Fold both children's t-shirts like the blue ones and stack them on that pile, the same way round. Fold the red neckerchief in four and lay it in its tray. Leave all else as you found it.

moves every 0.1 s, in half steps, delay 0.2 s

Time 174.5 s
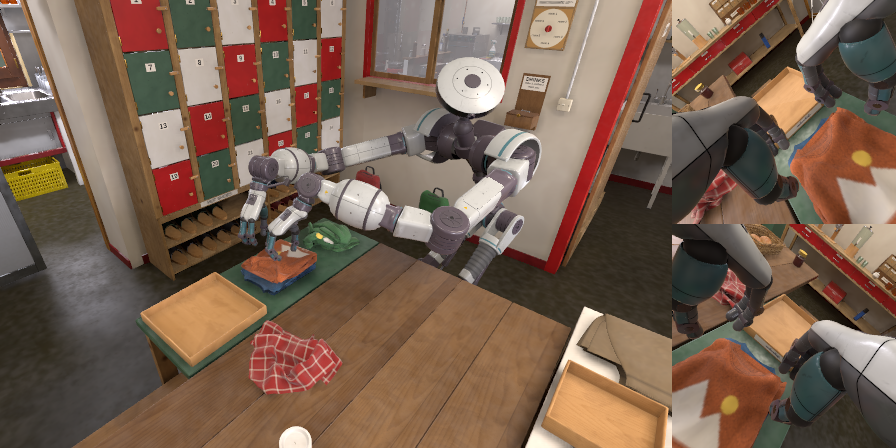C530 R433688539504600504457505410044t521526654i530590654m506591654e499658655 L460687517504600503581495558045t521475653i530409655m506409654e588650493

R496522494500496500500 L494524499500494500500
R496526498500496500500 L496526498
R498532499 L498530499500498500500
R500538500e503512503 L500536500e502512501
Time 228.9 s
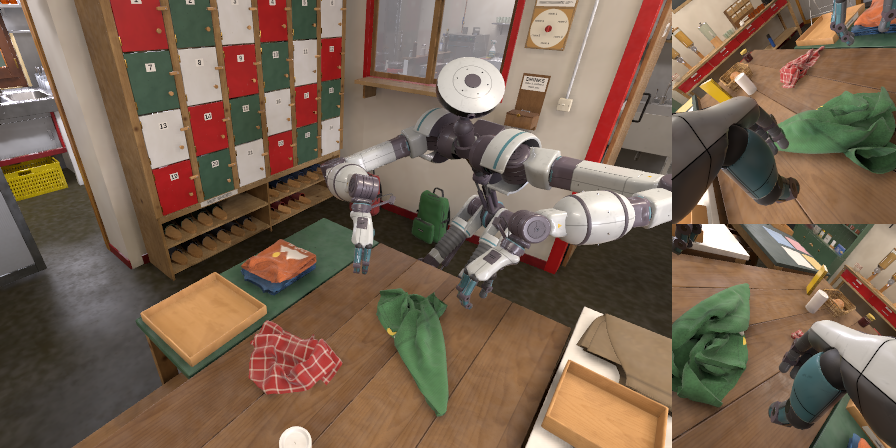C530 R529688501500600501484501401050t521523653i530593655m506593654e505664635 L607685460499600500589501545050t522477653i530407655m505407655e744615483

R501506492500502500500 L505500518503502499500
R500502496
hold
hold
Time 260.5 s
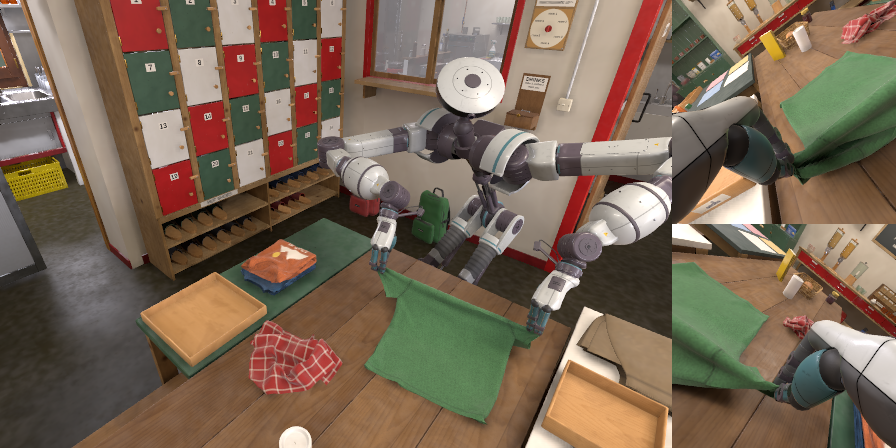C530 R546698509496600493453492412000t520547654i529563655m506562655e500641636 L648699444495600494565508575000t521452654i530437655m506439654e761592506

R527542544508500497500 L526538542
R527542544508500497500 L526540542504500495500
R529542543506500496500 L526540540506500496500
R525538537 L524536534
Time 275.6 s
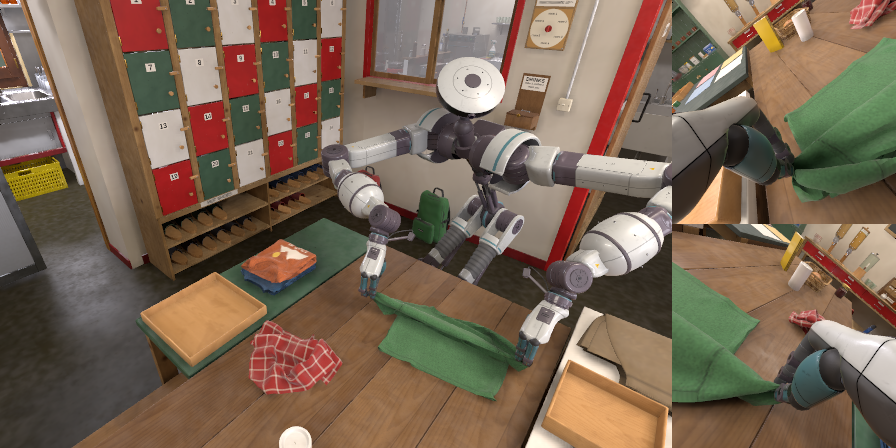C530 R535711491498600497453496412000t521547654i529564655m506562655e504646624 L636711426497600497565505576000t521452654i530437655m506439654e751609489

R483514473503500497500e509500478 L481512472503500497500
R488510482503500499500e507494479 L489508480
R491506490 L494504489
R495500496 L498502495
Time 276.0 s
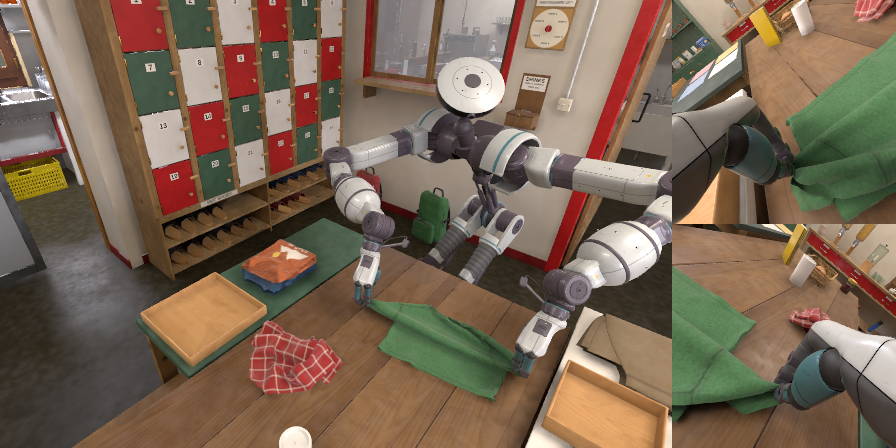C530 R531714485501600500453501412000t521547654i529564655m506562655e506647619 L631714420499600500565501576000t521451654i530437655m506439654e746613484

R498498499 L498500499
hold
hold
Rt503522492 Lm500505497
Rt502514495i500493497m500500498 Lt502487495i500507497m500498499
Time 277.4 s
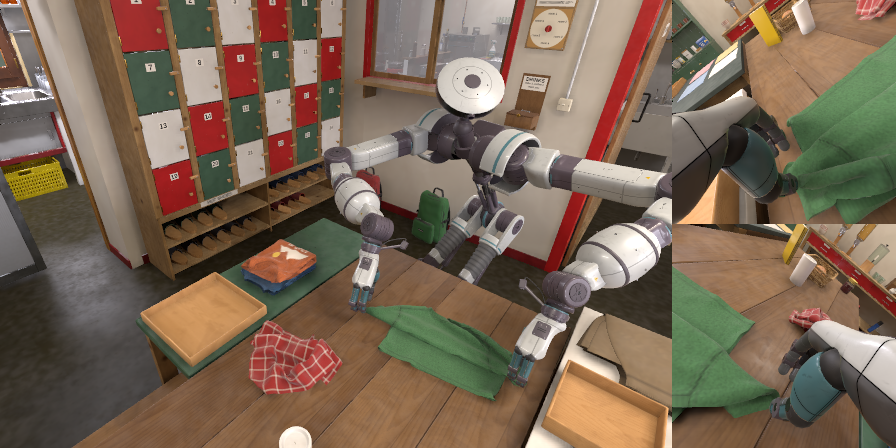C530 R530714484500600500453500412040t522528653i530588654m506588655e507646617 L631714418499600499565501576040t522472653i530412654m506412655e744615483

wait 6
R500496500 L500496500
R500490500 L500490500
R500478500 L500478500
R500470500 L500468500
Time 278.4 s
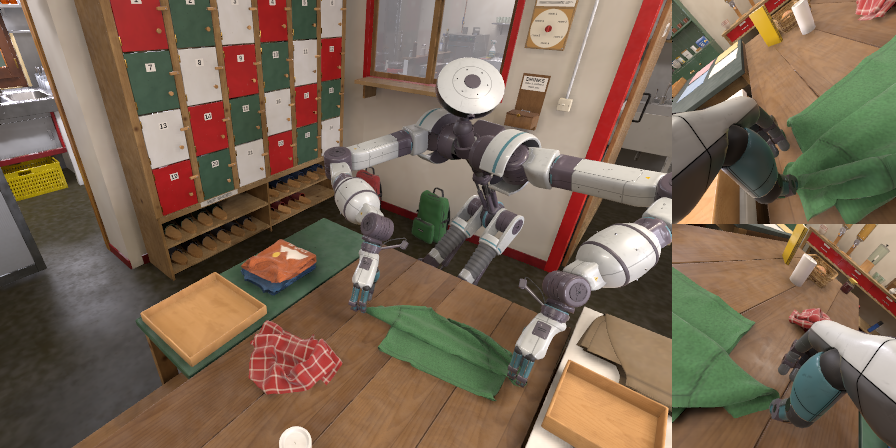C530 R530714484500600500453500412041t522527653i530588655m506588655e507646617 L631714418499600499565501576040t522472653i530412654m506412655e745615483

R500464500 L500462500
R500462500 L500462500
R502464501500498500500 L502466501501502498500e511494509
R503468503500496500500 L503468503503504499500e511496509
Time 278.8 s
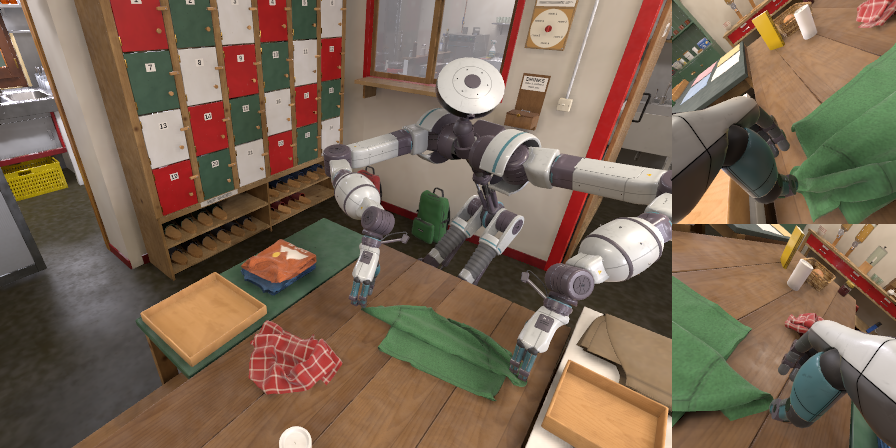C530 R530707484500600500453500412041t522527653i530588655m506588655e506644617 L631707418499600499565501576040t522472653i530412654m506412655e746613484

R509472510 L506472511502506501500
R515472515500496500500e493478510 L511472520500508500500
R525474524500494500500 L518474529500508500500
R529474530500494500500 L521474537500506500500
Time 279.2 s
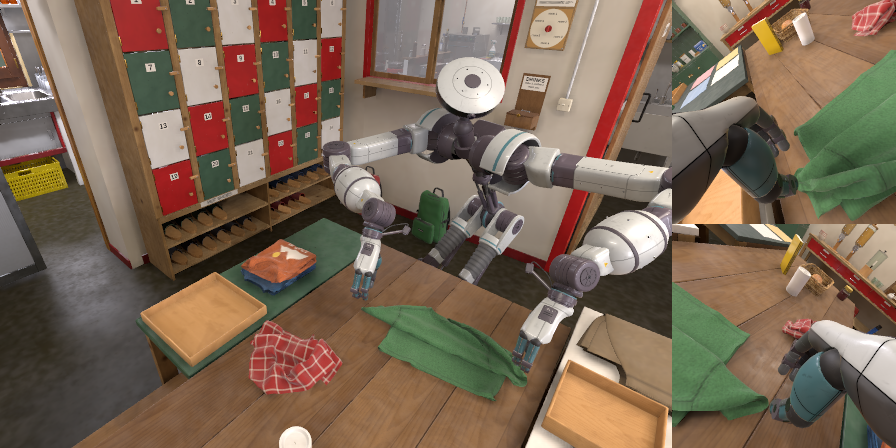C530 R531701485500600500455500411041t522527653i530588655m506588655e506640619 L632701420500600500568500574040t522472653i530412654m506412655e748611486

R534476537500494500500 L526476546500506500500
R540478539e491484522 L530476552503508499500
R546480546501496498500e490482524 L535480561503508499500
R550480550503494499500 L537482566502506501500
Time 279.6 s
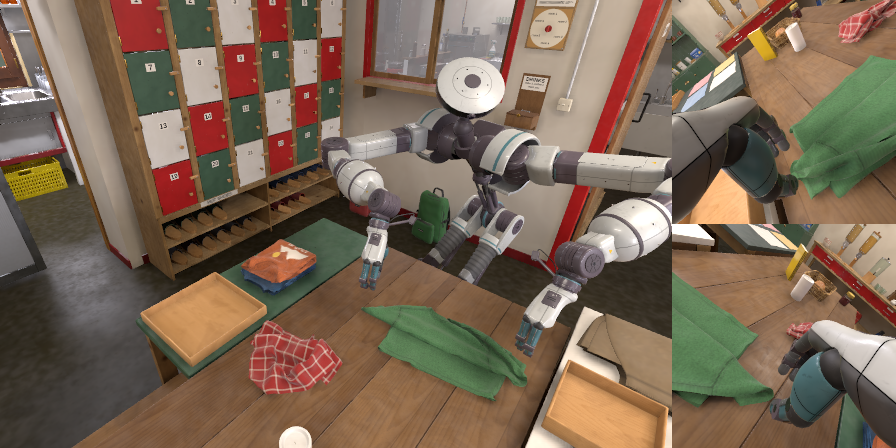C530 R538695492500600499459499409041t522527653i530588655m506588655e504637623 L637695429500600499571501570040t521472653i530412654m506412655e753605492

R556484557503494499500 L541484572502506501500e540464559
R559486560500496500500 L543484577503506499500e540464563
R558490558500496500500 L544490575503506499500
R553494553503496499500 L540494569501506498500
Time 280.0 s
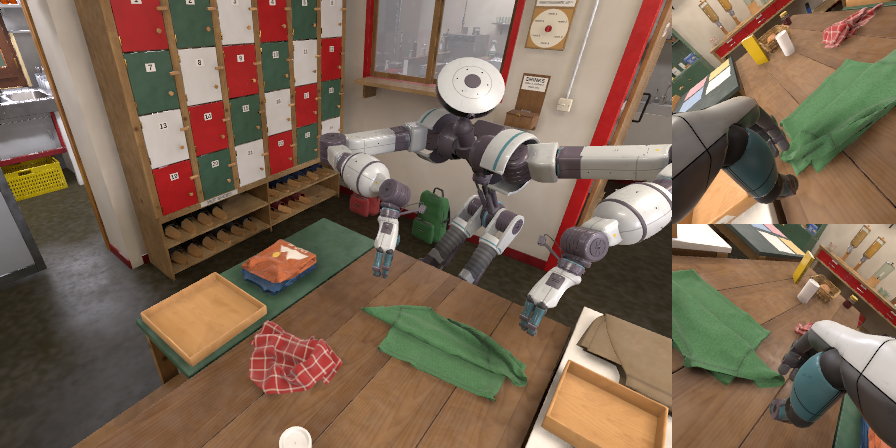C530 R549692503500600500462500407041t522527653i530588655m506588655e501634628 L645691443500600500575500567040t521472653i530412654m506412655e761597503

R538496538503496499500 L529496549
R525498524 L519500532502502501500
R511500509 L509502515
L503502503503502499500
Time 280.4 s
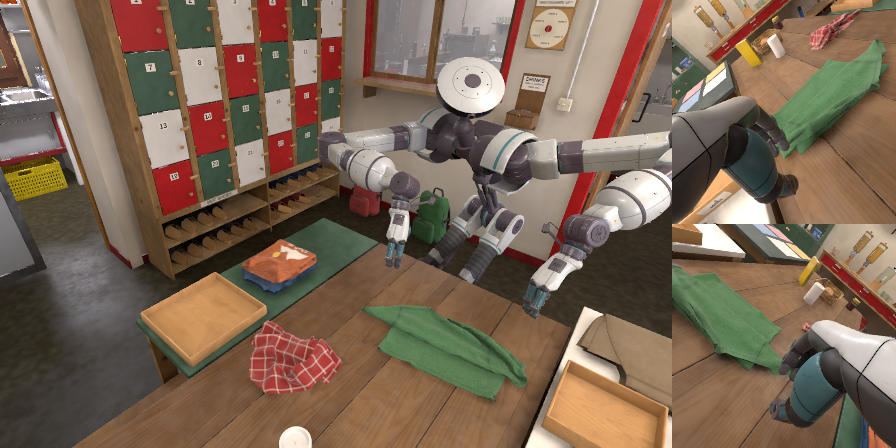C530 R559690513499600500465499406041t522527653i530588655m506588655e500634632 L652690456500600499577500564040t521472653i530412654m506412655e767590515

hold
L498500499
R499500502
L497500501
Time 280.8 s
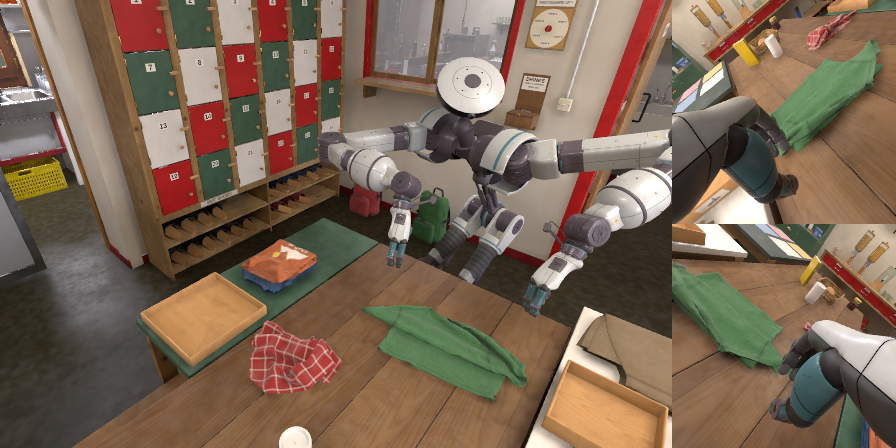C530 R560691513500600500465500406041t522527653i530588655m506588655e500634633 L653690457501600501577499563040t521472653i530412654m506412655e767588517

R497500503e498492506 L496500500 B500500502
R494500504 L491500501 B500500504
R491500507500502500500 L487500499500502500500 B500500505
R489500510500504500500 L485500500500504500500 B500500506
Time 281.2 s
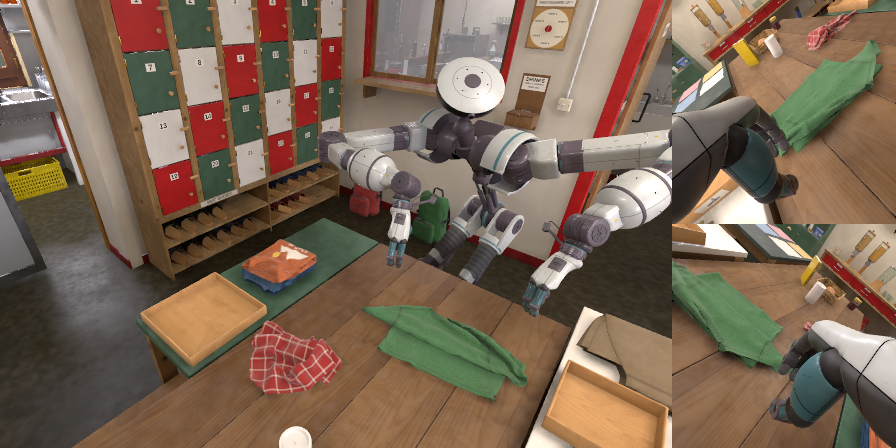C530 R559691514500600500465500406041t522527653i530588655m506588655e500634633 L653690457501600501577499564040t521472653i530412654m506412655e767588517

R486500512 L482500501 B500500508
R486500513500504500500 L477500503500504500500e495516482 B500500510
R485500515500504500500 L473500502 B500500511
R481500518500504500500 L470500500500506500500 B500500512
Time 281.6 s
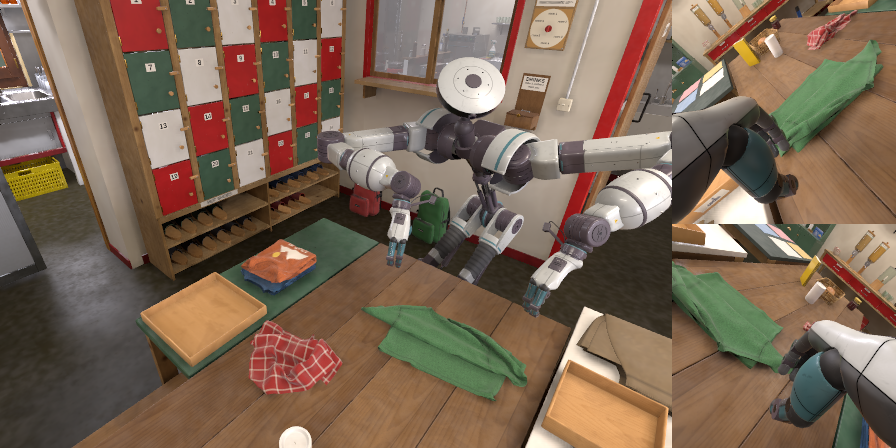C530 R559690514500600500465500406041t522527653i530588655m506588655e499633632 L653690457501600501577499563040t521472653i530412654m506412655e768590516

R476500520500506500500 L467500501500506500500 B500500513
R473500521500506500500 L463500504500506500500 B500500515
R473500523500506500500e491492531 L462500503499506502500 B500500516
R474500524500506500500 L459500504500506500500 B500500517
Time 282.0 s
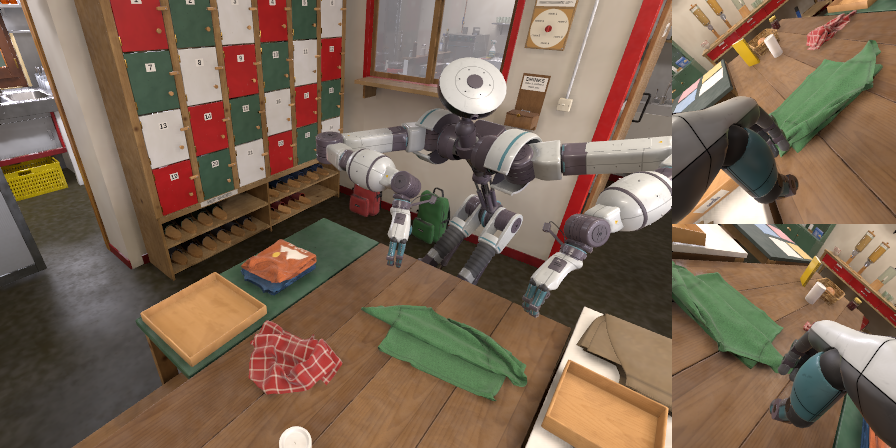C530 R559691514500600500465500406041t522527653i530588655m506588655e498634632 L653690457501600501577499563040t521472653i530412654m506412655e770593515

R472500525500508500500 L455500503500508500500 B500500518
R468500528500508500500 L451500503500508500500 B500500520
R466500529502508501500 L450502505500508500500 B500500521
R465500531502508501500 L450500505500508500500 B500500521
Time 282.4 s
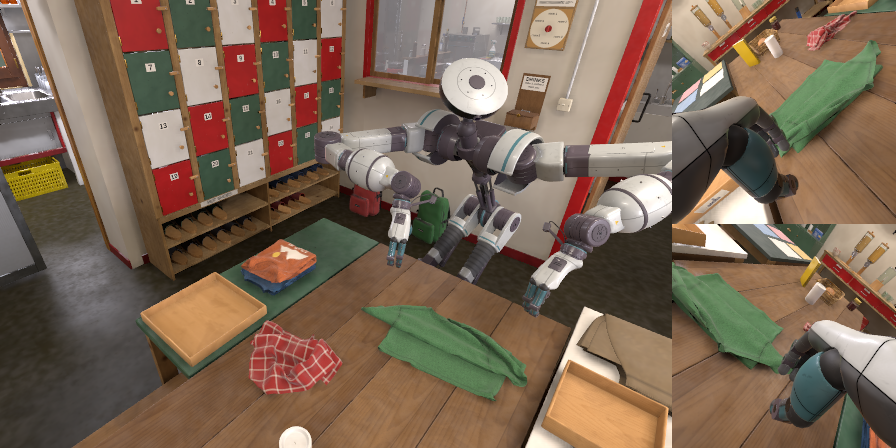C530 R560690514500600500465500406041t522527653i530588655m506588655e496633630 L653690457500600501578499563040t521472653i530412654m506412655e773597513

R467500531500508500500e492496540 L448500504500508500500 B500500522
R464500533500510500500e490496544 L445500502499510502500 B500500523
R462500534500510500500e489494545 L442500503500510500500 B500500524
R461502535500510500500 L442500503500510500500 B500500524
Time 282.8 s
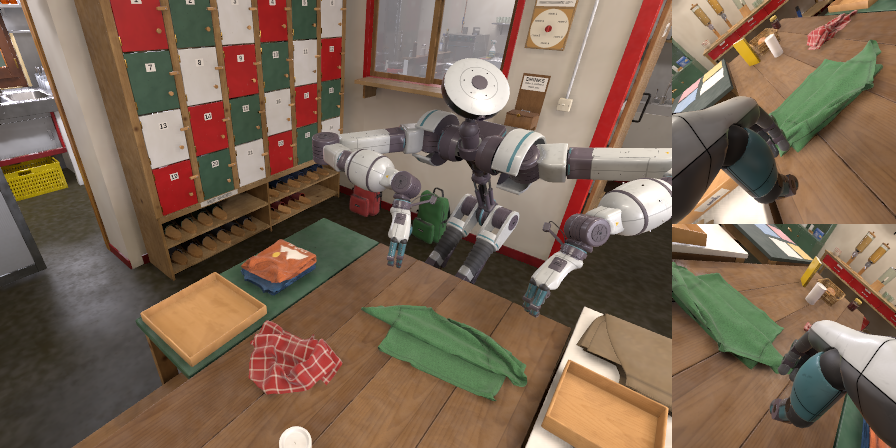C530 R560690513500600500465500406041t522527653i530588655m506588655e494633628 L653690457501600501577499564040t521472653i530412654m506412655e776603511

R461500535500510500500 L442500503500510500500 B500500524
R461500535502510501500 L441500505500510500500 B500500525
R461500535502510501500 L439500506500510500500 B500500525
R459500535500510500500e489492552 L439500504500510500500 B500500525
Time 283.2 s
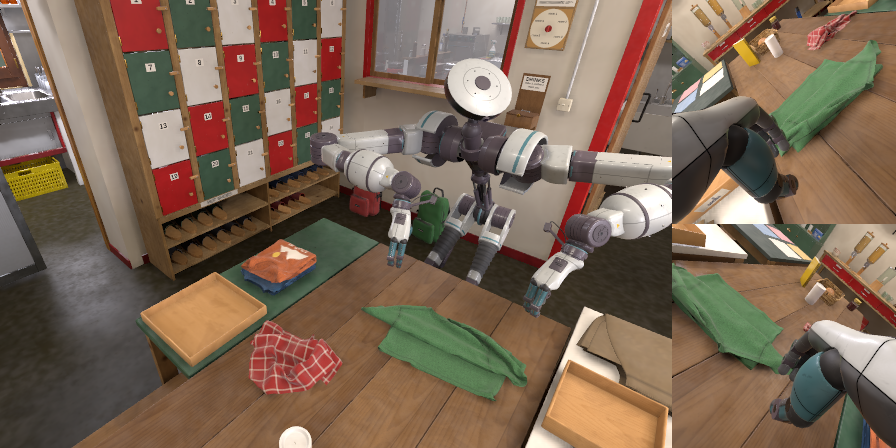C530 R560690513500600499465499406041t522527653i530588655m506588655e492633626 L653690457501600501577499563040t521472653i530412654m506412655e779611510

R458500536500510500500 L439500504500510500500 B500500525
R460500537500510500500 L439500504500510500500 B500500526
R460502537502510501500 L439502504500508500500 B500500526
R459500535502510501500 L438500502497508501500 B500500525
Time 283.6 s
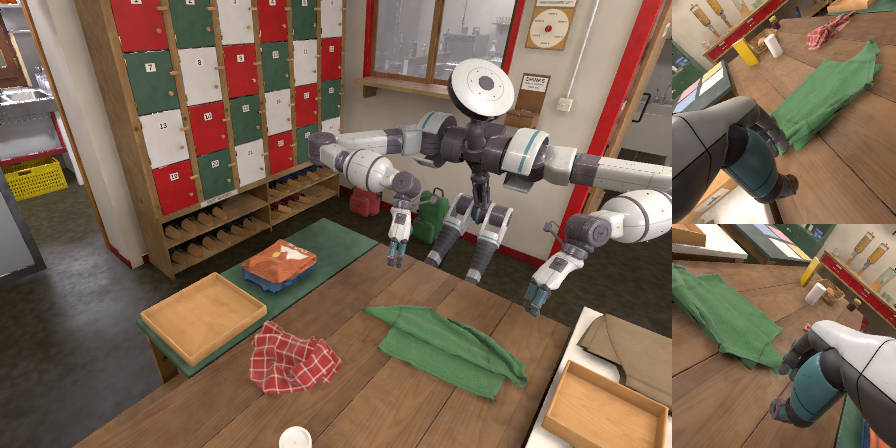C530 R560690513500600500465500406041t522527653i530588655m506588655e490632624 L654690457501600501577499563040t521472653i530412654m506412655e782620508

R459498535500510500500e491494551 L439500504497510501500 B500500525
R461500535500510500500e491496551 L441500505500510500500 B500500525
R461500535500508500500e490494553 L441498505500510500500 B500500524
R462500534500508500500 L442500503500510500500 B500500523
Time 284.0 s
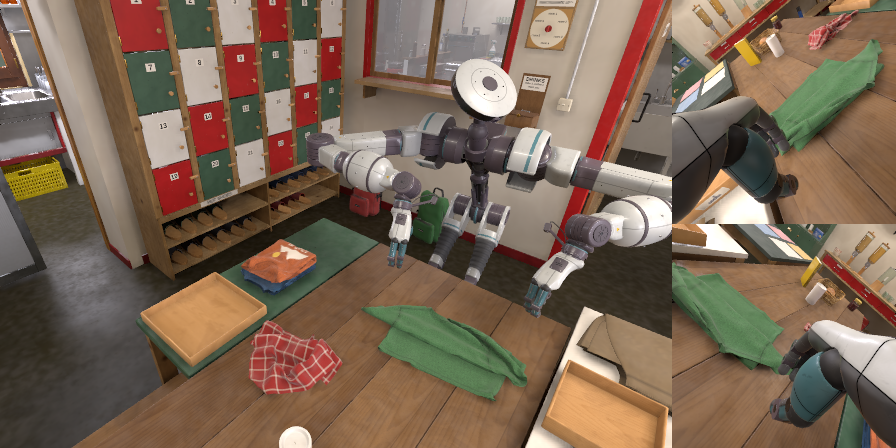C530 R560690513500600500465500406041t522527653i530588655m506588655e488633622 L654690457500600500577500564040t521472653i530412654m506412655e784629507

R462500532500510500500 L445502502500510500500 B500500523
R465500531502510501500 L446500503500508500500e460526461 B500500523
R467500531502508501500 L448500504500508500500e461524464 B500500522
R468500530500508500500 L451498503500508500500 B500500521
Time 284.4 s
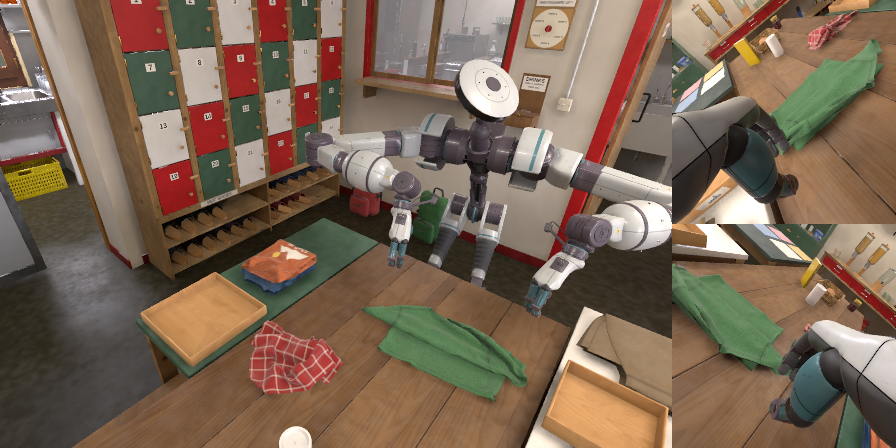C530 R560691513500600499465499406041t522527653i530588655m506588655e487632621 L654690457500600501577499564040t521472653i530412654m506412655e784639507

R468500528500508500500 L453502504500508500500 B500500519
R469502526500506500500 L455502504500508500500 B500500518
R470500524500506500500 L457500503500508500500 B500500518
R474500524500506500500 L460498502500506500500 B500500517
